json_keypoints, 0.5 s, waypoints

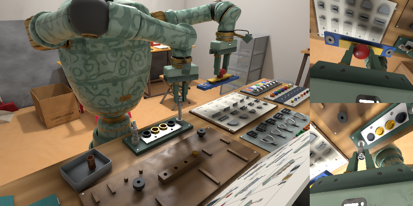R 408 82 913, 0 0 -100, -38 -93 0, 20. L 415 306 974, 1 0 -100, -2 -100 0, 42. Base. Camera 857 -382 1199, -72 55 -43, 62 78 -2
{"right": {"points": [407.7, 82.1, 1032.7, 415.2, 100.6, 912.6, 400.2, 63.6, 912.7]}, "left": {"points": [414.5, 306.5, 1094.4, 414.5, 274.9, 974.5, 415.9, 337.3, 974.3]}, "base": [0.0, 0.0, 0.000]}

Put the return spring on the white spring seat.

{"right": {"points": [409.1, 82.5, 985.9, 412.3, 91.4, 865.8, 404.8, 72.8, 865.9]}, "left": {"points": [416.2, 306.4, 1094.7, 416.2, 280.4, 974.6, 417.4, 332.9, 974.7]}, "base": [-0.3, -0.3, 0.000]}
